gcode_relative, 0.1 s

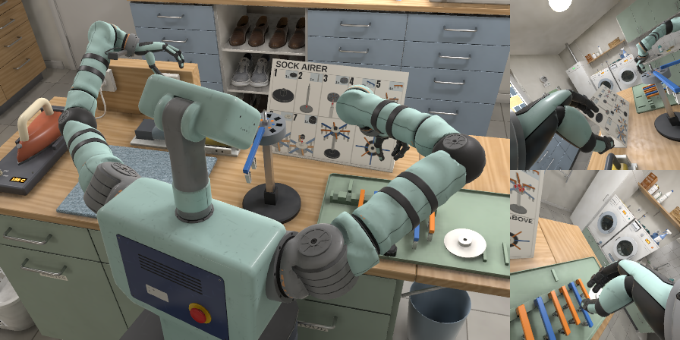R 533 -208 1100, 3 0 -100, 61 -79 2, 20, tips 12 23 105, 20 55 105, 6 56 105. L 516 428 1215, 4 -54 -84, -64 63 -43, 48, tips 13 -9 104, 18 -70 105, 3 -70 105. Base. Camera -454 -434 1879, 65 41 -64, 48 -87 -7

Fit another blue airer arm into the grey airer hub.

T1 G91 G1 X8.1 Y-14.4 Z-22.9 A0.1 B0.4 C-3.9 S20.4
T2 G91 G1 X0.0 Y0.0 Z0.0 A0.0 B0.0 C0.0 S47.9
